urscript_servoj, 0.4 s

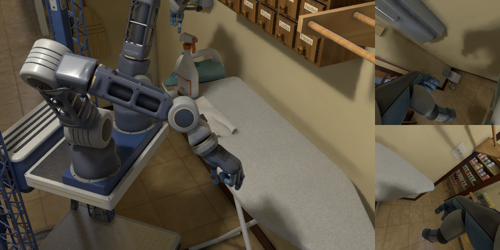R joints 82 32 84 114 126 -32 -149, 675 -240 1099, 0 0 -100, 100 -2 0, 26, tips 13 12 104, 13 66 105, 5 36 62, -8 34 55. L joints 60 15 -31 109 -33 29 56, 173 647 1100, -9 1 -100, 50 -87 -5, 60, tips 13 -3 104, 17 -76 105, 3 -75 105, -11 -76 102. Torso joints 539. Camera 889 -1002 1825, -31 76 -57, 93 37 -2
servoj([1.4348, 0.5558, 1.4729, 1.9866, 2.1934, -0.5672, -2.6021]) # right
rq_move(173) # right
set_thumb([0.013, 0.012, 0.104]) # right
set_index([0.013, 0.066, 0.105]) # right
set_middle([0.005, 0.036, 0.062]) # right
set_ring([-0.008, 0.034, 0.055]) # right
servoj([1.0556, 0.2571, -0.5349, 1.9036, -0.5760, 0.4988, 0.9736]) # left
rq_move(64) # left
set_thumb([0.013, -0.003, 0.104]) # left
set_index([0.017, -0.076, 0.105]) # left
set_middle([0.003, -0.075, 0.105]) # left
set_ring([-0.011, -0.076, 0.102]) # left
set_torso([0.539])

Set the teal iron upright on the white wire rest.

halt
